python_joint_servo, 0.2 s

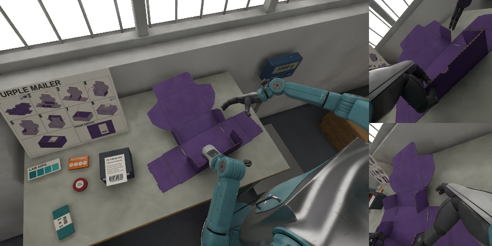R joints 37 46 -49 78 108 -47 37, 487 -175 78, -24 93 -29, 81 3 -59, 96, tips 15 -36 106, 21 130 107, 4 130 108. L joints 11 13 -45 121 -10 -86 39, 376 59 51, 0 0 -100, -99 13 -1, 0, tips 17 -33 108, 20 -47 106, 7 -45 62. Torso joints 350. Base. Camera 194 362 881, 40 -34 -85, -58 -81 5
right.servo_j([0.639, 0.803, -0.850, 1.368, 1.892, -0.826, 0.654])
right.gripper.move(0.096)
right.move_thumb(0.015, -0.036, 0.106)
right.move_index(0.021, 0.130, 0.107)
right.move_middle(0.004, 0.130, 0.108)
left.servo_j([0.186, 0.229, -0.780, 2.110, -0.179, -1.503, 0.679])
left.gripper.move(0.000)
left.move_thumb(0.017, -0.033, 0.108)
left.move_index(0.020, -0.047, 0.106)
left.move_middle(0.007, -0.045, 0.062)
torso.move(0.350)
base.move(0.000, 0.000, 0.000)

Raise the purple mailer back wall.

right.servo_j([0.673, 0.707, -0.890, 1.311, 1.831, -0.785, 0.726])
right.move_thumb(0.015, -0.036, 0.107)
left.servo_j([0.181, 0.235, -0.780, 2.095, -0.179, -1.483, 0.681])
left.move_thumb(0.020, -0.048, 0.097)
left.move_index(0.024, -0.031, 0.093)
